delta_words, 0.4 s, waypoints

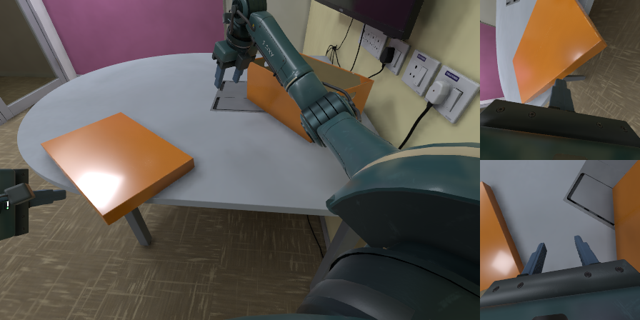R -37 261 661, -28 90 33, 78 1 62, 55. L -378 362 309, 14 66 74, 2 74 -67, 0. Camera 437, 0 65 76, 100 0 0

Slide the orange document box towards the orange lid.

R right 133 up 35 away 24 tipnear 4 cw 5 tipright 3 L left 44 up 5 away 26 tipaway 7 cw 23 tipleft 8 open 1
